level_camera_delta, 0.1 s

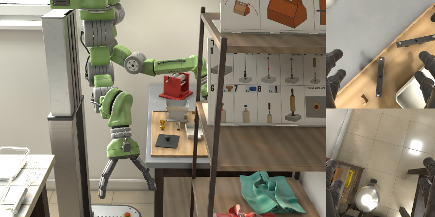R -93 656 918, 13 87 -48, -96 -2 -29, 126, tips 18 -74 147, 18 74 147, -18 74 147, -18 -74 147. L 285 748 1707, 46 84 -29, -68 12 -73, 117, tips 18 66 147, 18 -66 147, -18 -67 147, -18 66 147. Base. Camera 869, 1 40 92, 100 -2 0

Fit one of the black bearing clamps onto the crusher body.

R500499500500500500500i500500500m500500500r500500500 L495519447494489504501t500500500i500501500m500500500r500499500 B500500500
